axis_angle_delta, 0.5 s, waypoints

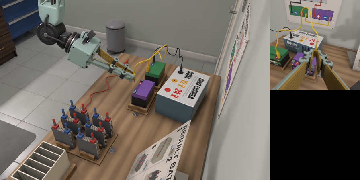R 527 -490 182, 17 -88 -45, -98 -18 -3, 11. Base. Camera -142 -784 715, 71 28 -64, 38 -92 2

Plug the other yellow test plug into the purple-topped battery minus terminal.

position: 0.2 0.0 -4.3; rotation: 0.44 0.90 0.00 2.0; gripper: 0.0
base: 0.0 0.0 0.0
